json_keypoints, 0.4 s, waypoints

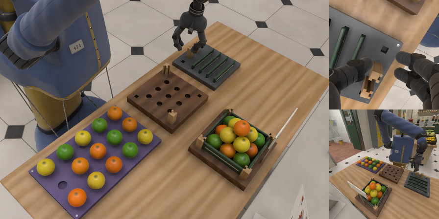R 536 230 95, -7 1 -100, -97 -22 6, 36, tips 0 -30 177, 15 28 178, -15 28 178. Base. Camera 915 -778 945, -26 58 -77, 87 49 8
{"arm": {"points": [543.5, 228.8, 214.4, 562.7, 235.8, 93.0, 508.6, 223.7, 96.4], "thumb": [0.0, -29.9, 176.9], "index": [15.2, 27.9, 177.8], "middle": [-15.2, 28.5, 177.9]}, "base": [0.0, 0.0, 0.000]}

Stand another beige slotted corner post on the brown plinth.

{"arm": {"points": [548.1, 266.4, 208.5, 568.7, 273.7, 87.3, 514.6, 261.7, 90.1], "thumb": [0.0, -29.3, 176.5], "index": [15.2, 27.6, 177.9], "middle": [-15.2, 29.3, 178.3]}, "base": [-0.1, 0.7, 0.001]}
